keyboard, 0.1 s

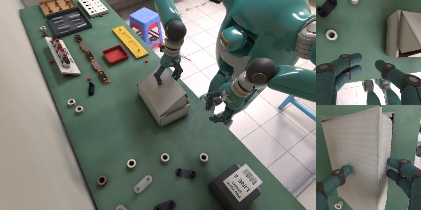R 38 617 572, -10 99 -6, 86 11 51, 61, tips 0 -39 146, 12 39 147, -12 39 147. L 196 578 372, -33 94 6, -44 -21 87, 22, tips 0 20 146, 12 -19 147, -12 -19 146. Base. Camera 751, 0 82 57, 100 1 0

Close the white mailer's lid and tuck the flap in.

R> d2 f5 w1 k1 j2 x2 L> x1
